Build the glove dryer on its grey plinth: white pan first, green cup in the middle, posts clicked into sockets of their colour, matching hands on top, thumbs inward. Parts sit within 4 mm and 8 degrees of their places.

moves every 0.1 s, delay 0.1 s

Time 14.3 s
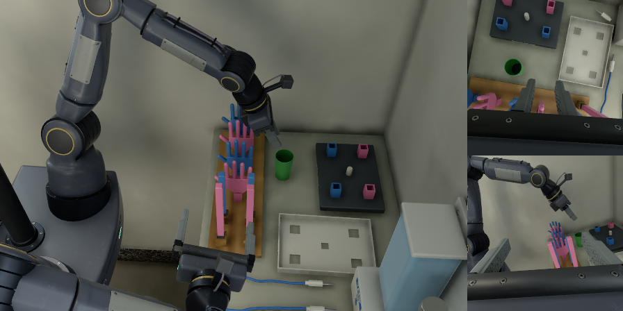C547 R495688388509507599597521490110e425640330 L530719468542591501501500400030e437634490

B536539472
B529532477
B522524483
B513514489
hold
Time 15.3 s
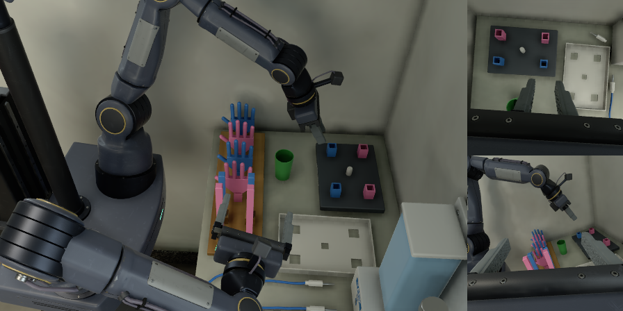C547 R512688394519507598596521480110e436640344 L555718470542591496491500400030e465633502

hold
L499511495
L500525489
L501538485
L502546485
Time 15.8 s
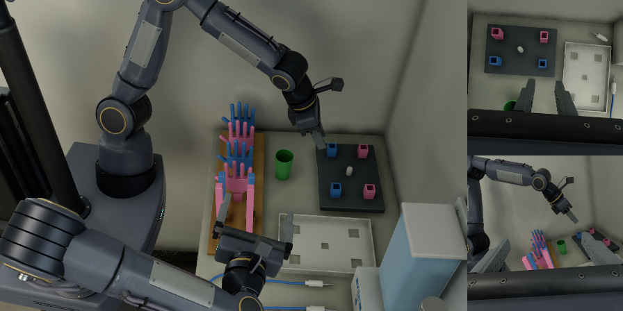C547 R512688394519507598596521480110e436640344 L556723468542591496491500400030e468634501

L505548483
L506546481
L502544476
L496540472
L494533477
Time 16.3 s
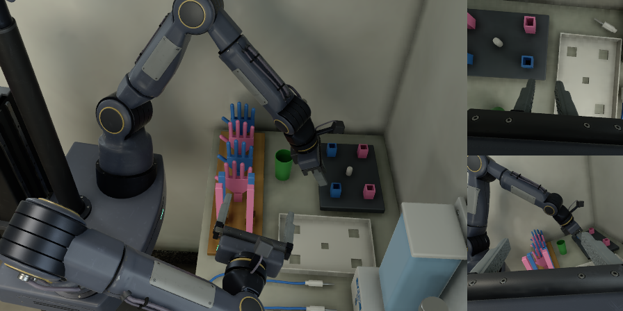C547 R512688394519507598596521480110e436640344 L558748458542591496491500400030e483641488

L496525486
L498515494
hold
hold
hold
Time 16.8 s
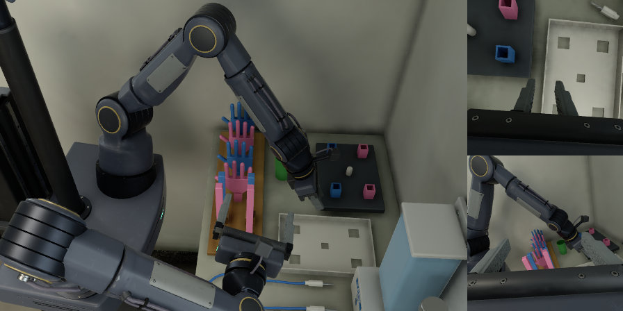C547 R512688394519507598596521480110e436640344 L557760451542591496491500400030e488646477

hold
hold
L499499501
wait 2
L500510501
L502521500
L503527500
L504527500
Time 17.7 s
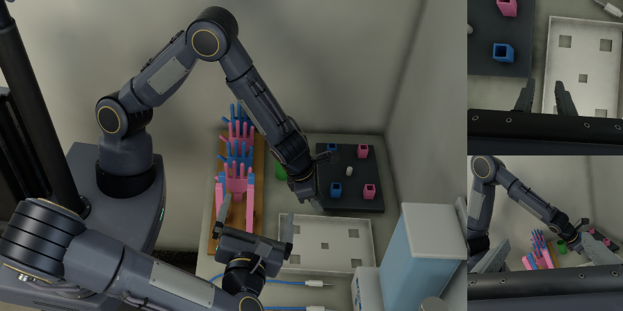C547 R512688394519507598596521480110e436640344 L557764451542591496491500400030e490648475

L503527500
L502523500
L501514500
hold
hold
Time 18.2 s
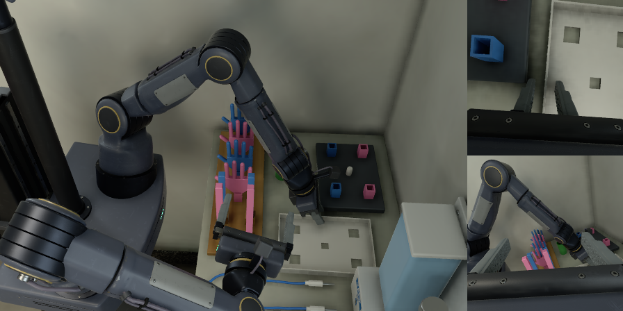C547 R512688394519507598596521480110e436640344 L559776451542591496491500400030e496656467

hold
L499499501500500500470
hold
hold
hold
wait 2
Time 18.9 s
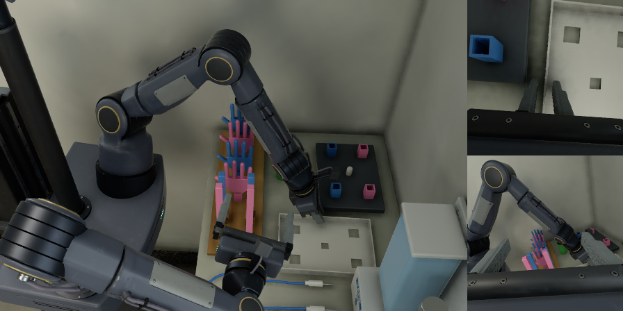C547 R512688394519507598596521480110e436640344 L559776451542591496491500400014e496656467

hold
hold
L499493501
L499481501
L499468501499498500500
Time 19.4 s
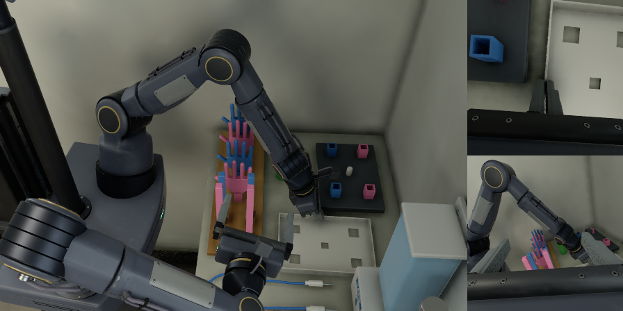C547 R512688394519507598596521480110e436640344 L559776451542591497491500400002e495655468

L499456503499495500500
L498453508499489499500e479477518
L497458513499481499500e479480507
L496470517500473500500e483487495
L496481521500468500500e489493486
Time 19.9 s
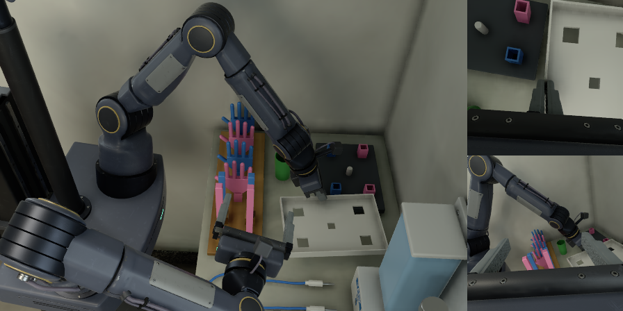C547 R512688394519507598596521480110e436640344 L558756454543590503507500400002e486644476

L496493523499466500500
L495502524499466499500
L495507525499467499500
L495509528500467499500
L499510531499467500500
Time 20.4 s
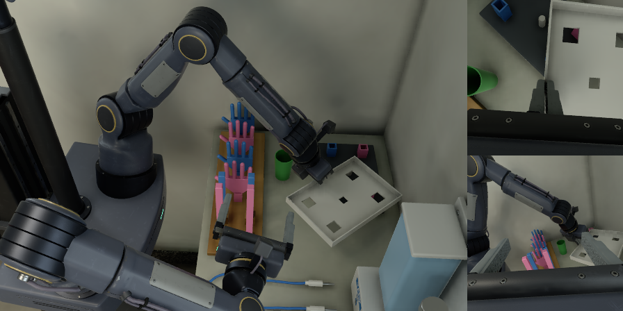C547 R512688394519507598596521480110e436640344 L556753466534591526563499422002e483644468

L504509533499466500500
L509506533500467499500
L512504531500468499500
L511506526500472499500
L508509518500480499500
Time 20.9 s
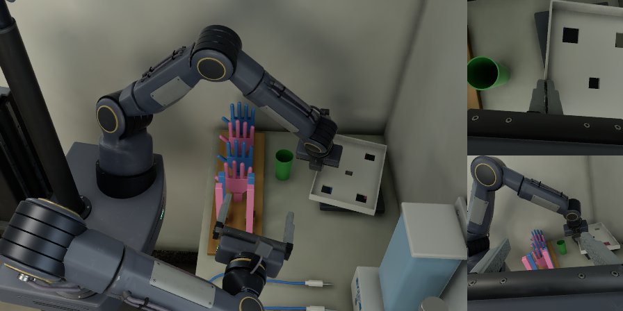C547 R512688394519507598596521480110e436640344 L560757482513591540596499473002e492653465

L505508510500488498500
L502504504
hold
L499499500500500500500
hold
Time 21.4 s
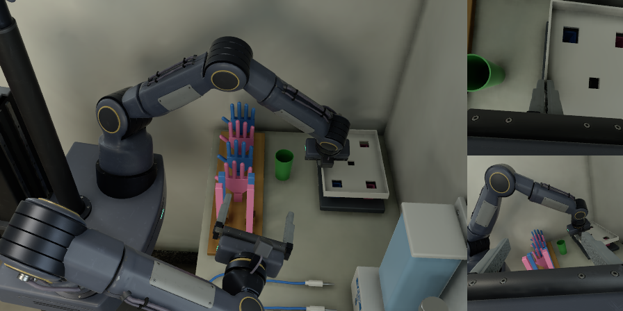C547 R512688394519507598596521480110e436640344 L562760487505591542600497493002e497659465

hold
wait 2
L500500500
L500503500
L499506500
L499507500
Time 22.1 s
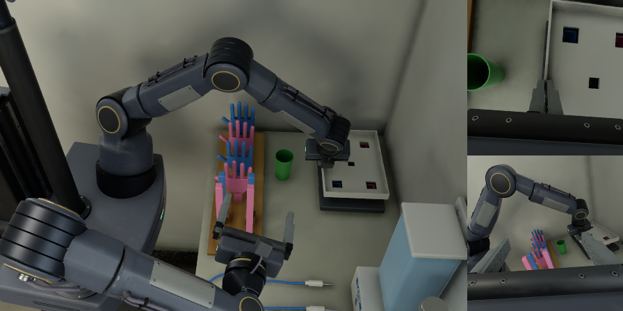C547 R512688394519507598596521480110e436640344 L563761487505591542600498493002e498659465

L499507500
L499504500
hold
hold
hold
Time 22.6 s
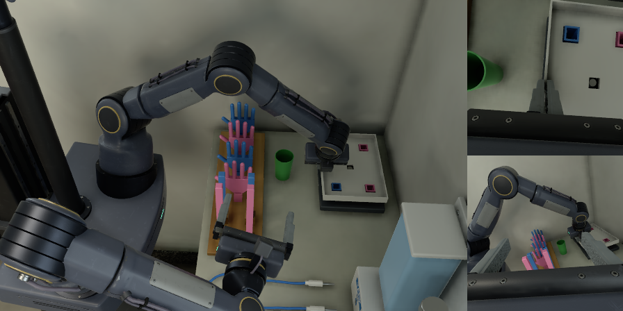C547 R512688394519507598596521480110e436640344 L563764487505591542600498493002e499661464

L500501501
L500503501500501499500
L499508501
L499511501
L499514501
L499514501
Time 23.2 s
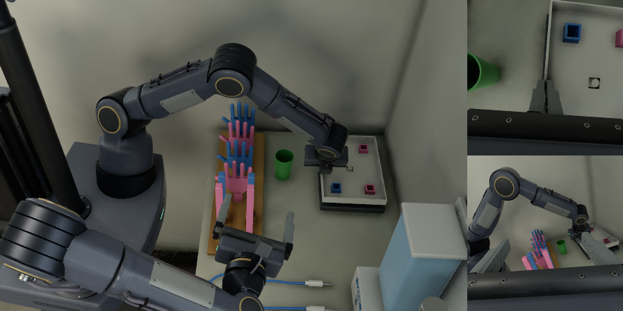C547 R512688394519507598596521480110e436640344 L563767487506591542600497492002e500663464

L499508501
hold
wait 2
L499501500500500500520
hold
hold
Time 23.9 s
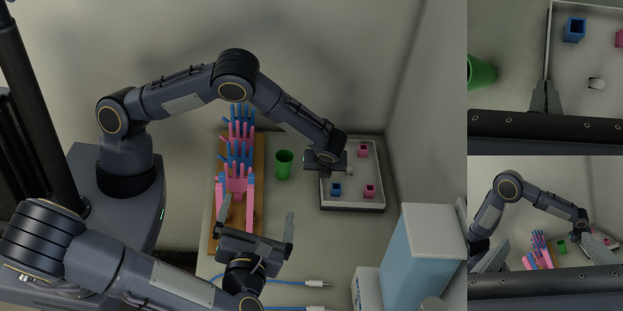C547 R512688394519507598596521480110e436640344 L563771487506591542600497492002e501665463

hold
L499499501500500500500
hold
L499493498
L498483494
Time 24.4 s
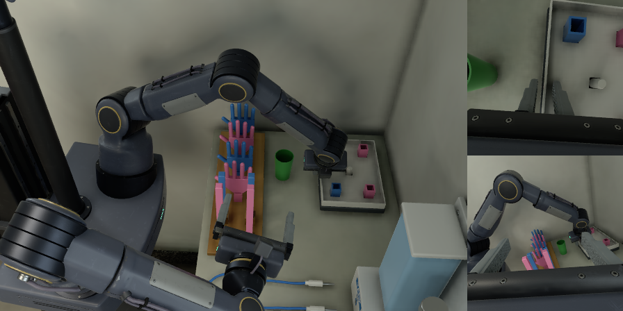C547 R512688394519507598596521480110e436640344 L563771487505591542600498492022e501665463

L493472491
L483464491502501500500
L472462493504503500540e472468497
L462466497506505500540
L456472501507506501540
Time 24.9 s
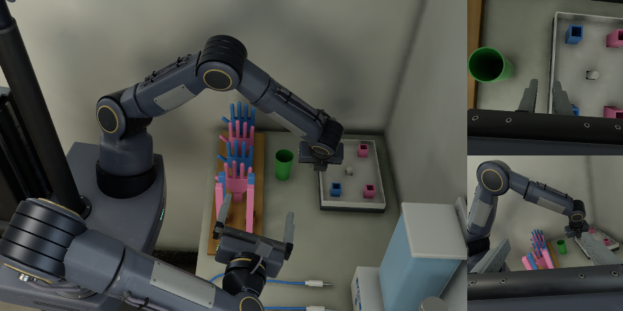C547 R512688394519507598596521480110e436640344 L556757483507589544599498490022e492654462

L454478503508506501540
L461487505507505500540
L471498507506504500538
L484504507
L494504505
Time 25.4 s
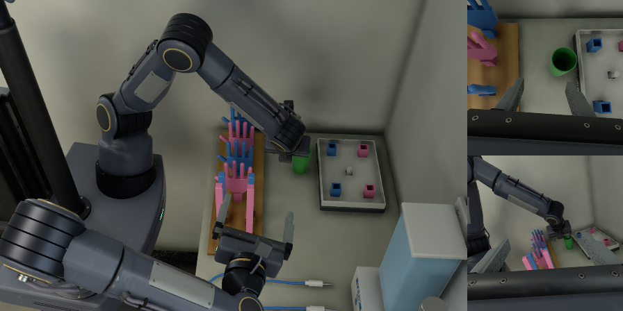C547 R512688394519507598596521480110e436640344 L536748485512584554598499480071e476642459

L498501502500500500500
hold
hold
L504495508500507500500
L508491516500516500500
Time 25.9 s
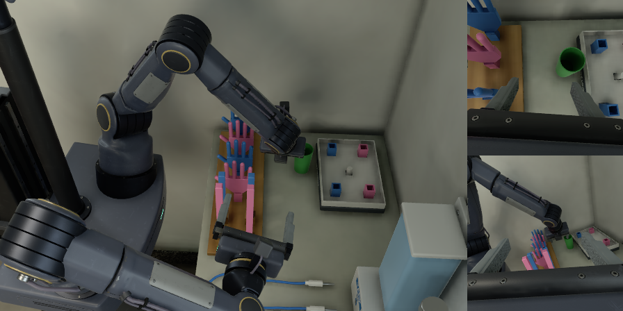C547 R512688394519507598596521480110e436640344 L535749486512583555598500479080e476642458

L509488518500526500500
L508488514500532500500
L507487509500536500500
L506488506500537500500
L505492504500537500500
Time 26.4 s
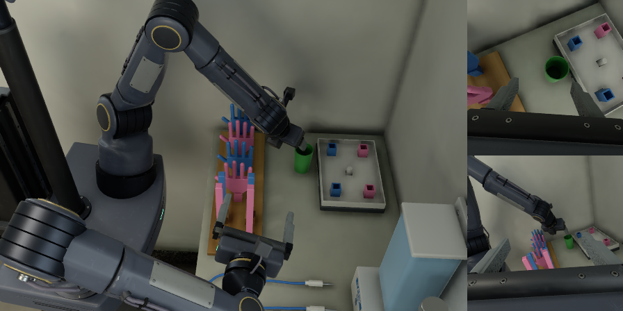C547 R512688394519507598596521480110e436640344 L539743493535583543578500437080e469634469

L505498505500536499500
L506507509500536499500
L507514511500534500500
L509521510500526500500e526512492
L512525508500518500500e537520468
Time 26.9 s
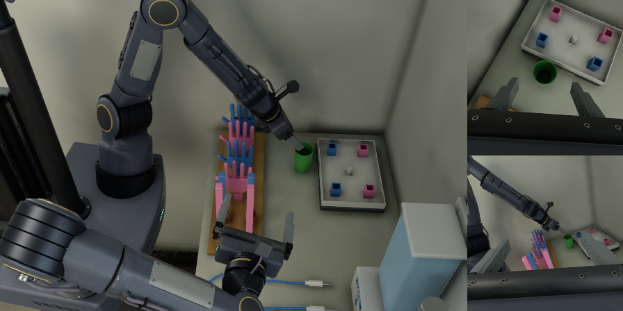C547 R512688394519507598596521480110e436640344 L543745496554583513523500403080e466632484

L513527503500509500500e540526462
L514527501e537528472
L514528501500500499500e533529477
L514528501e531530482
L512526502e526528486
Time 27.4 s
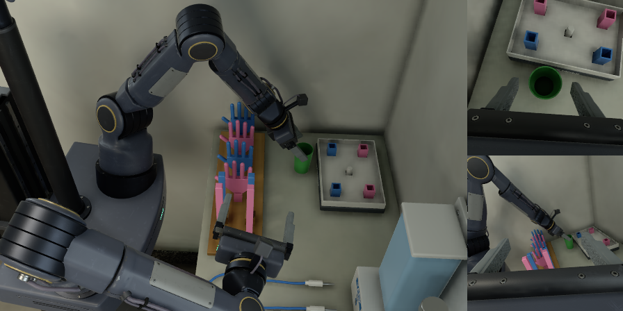C547 R512688394519507598596521480110e436640344 L550759498556583504506500400080e485645469

L510522501e521524490
L506514501e513516495
Le505506498
hold
L499499500
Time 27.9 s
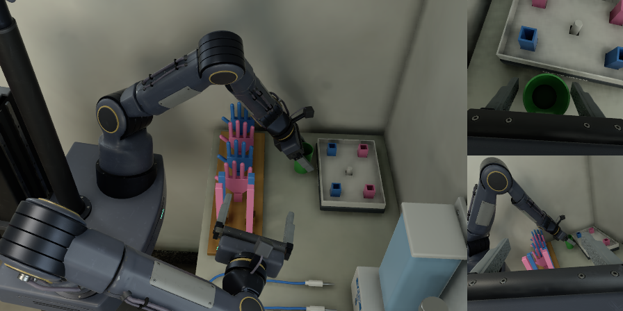C547 R512688394519507598596521480110e436640344 L555769499556583504506500400080e494655464

L499500500500500500469
hold
hold
hold
hold
hold
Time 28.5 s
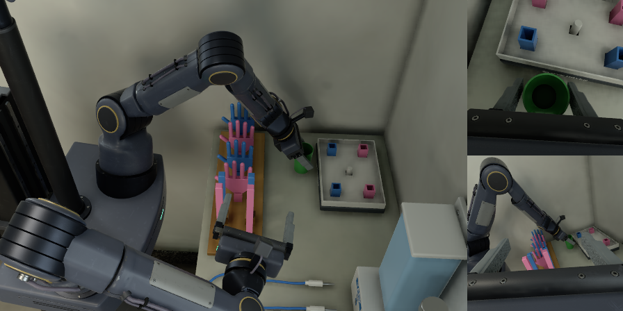C547 R512688394519507598596521480110e436640344 L555769498556583504506500400059e494655464

hold
hold
L499497500
L500485500500502499500
L501473499500504499500
L503469499500501498500
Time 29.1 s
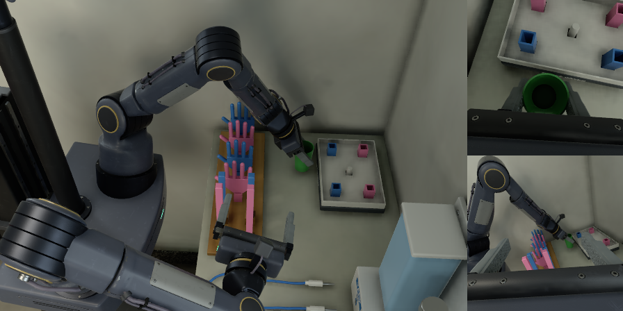C547 R512688394519507598596521480110e436640344 L555765498557582503504500400051e492653466

L504474500500496497500
L504482501500490497500e489493491
L503488502500485497500e492498483
L502491502501482498500e494500482
L501493502501480499500e495500486
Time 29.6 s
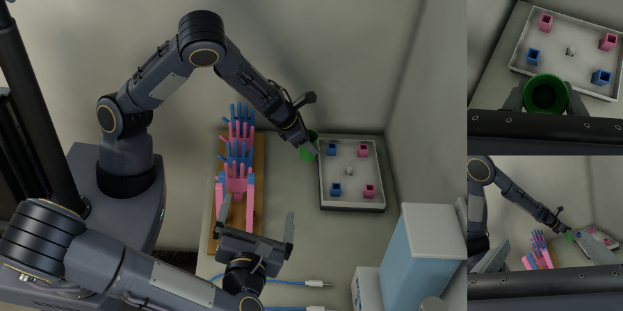C547 R512688394519507598596521480110e436640344 L557755499559580512519500402051e484645467

L502494502500480499500
L504495501500481499500
L511495500500481500500
L517495497500482501500
L528495493499486502500
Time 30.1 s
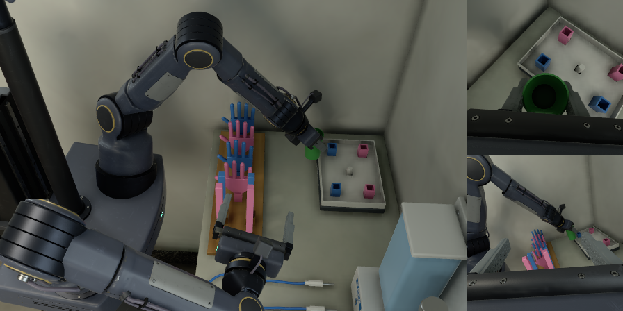C547 R512688394519507598596521480110e436640344 L561752499552579532552500415051e483644465

L539496489498490502500
L546498487497494502500
L546500486497498502500
L535506489
L523512493
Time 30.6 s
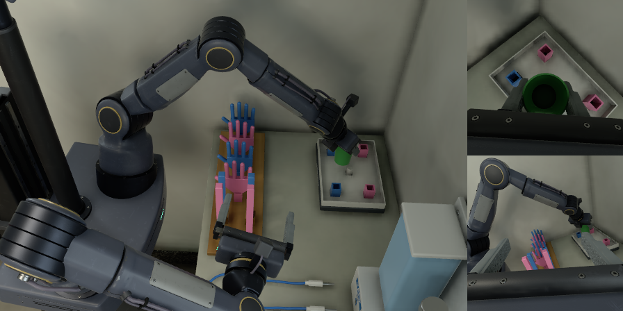C547 R512688394519507598596521480110e436640344 L583751492544583535563500422051e494652474

L510509497500500500500
L503503499
hold
hold
L499506501
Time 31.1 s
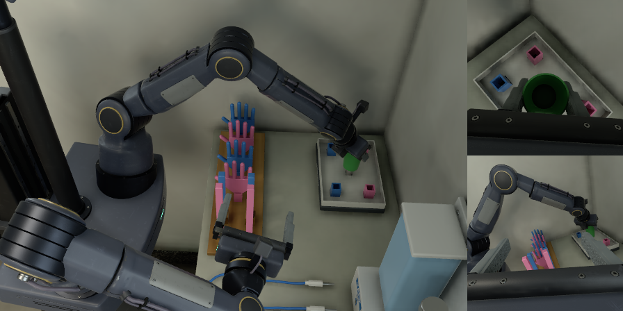C547 R512688394519507598596521480110e436640344 L587755491543583535563500423051e499658474

L499513501
L499517501
L499516500
L499509500
hold
